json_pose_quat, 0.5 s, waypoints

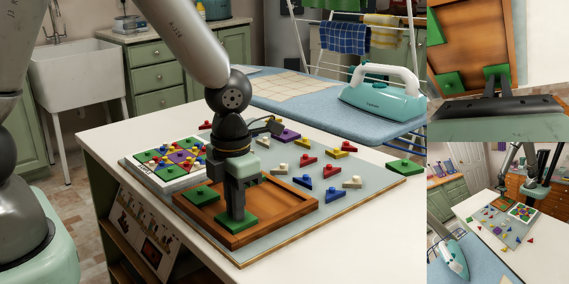R 405 -153 55, 0 0 -100, -8 -100 0, 12. Base. Camera 35 -686 473, 49 78 -40, 83 -56 -7
{"arm": {"position": [0.405, -0.153, 0.055], "rotation": [0.002, 0.999, -0.042, 0.000], "gripper": 0.012}, "base": [0.000, 0.000, 0.000]}

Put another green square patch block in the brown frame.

{"arm": {"position": [0.404, -0.154, 0.049], "rotation": [0.003, 0.999, -0.042, 0.001], "gripper": 0.028}}
